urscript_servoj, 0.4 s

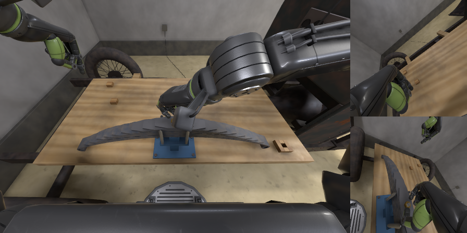R joints 120 34 -90 135 89 -62 57, 299 2 184, -1 -1 -100, 62 78 -1, 13, tips 18 27 107, 17 67 108, 6 43 74, -10 40 65, -21 40 59. L joints 117 67 -77 118 88 -96 51, 414 276 280, 0 0 -100, -100 -1 0, 0, tips 21 -44 80, 17 -48 124, 6 -44 74, -10 -40 66, -23 -38 60. Torso joints 305. Base. Head 0 52. Camera 96 1 467, 61 0 -79, 0 -100 0
servoj([2.0960, 0.5880, -1.5760, 2.3558, 1.5561, -1.0776, 1.0031]) # right
rq_move(221) # right
set_thumb([0.018, 0.027, 0.107]) # right
set_index([0.017, 0.067, 0.108]) # right
set_middle([0.006, 0.043, 0.074]) # right
set_ring([-0.010, 0.040, 0.065]) # right
set_little([-0.021, 0.040, 0.059]) # right
servoj([2.0491, 1.1663, -1.3427, 2.0599, 1.5420, -1.6673, 0.8925]) # left
rq_move(255) # left
set_thumb([0.021, -0.044, 0.080]) # left
set_index([0.017, -0.048, 0.124]) # left
set_middle([0.006, -0.044, 0.074]) # left
set_ring([-0.010, -0.040, 0.066]) # left
set_little([-0.023, -0.038, 0.060]) # left
set_torso([0.305])
set_base([0.000, 0.000, 0.0000])
set_head([-0.0036, 0.9080])

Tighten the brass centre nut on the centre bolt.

servoj([1.7839, 0.6250, -1.3767, 2.1504, 1.9377, -1.0865, -0.0644]) # right
set_thumb([0.017, 0.027, 0.107]) # right
set_middle([0.006, 0.043, 0.075]) # right
set_ring([-0.010, 0.040, 0.066]) # right
set_little([-0.021, 0.039, 0.060]) # right
servoj([2.0472, 1.1681, -1.3439, 2.0631, 1.5402, -1.6652, 0.8933]) # left
set_middle([0.006, -0.043, 0.075]) # left
set_little([-0.022, -0.038, 0.060]) # left
set_torso([0.307])
set_base([0.000, 0.000, -0.0001])
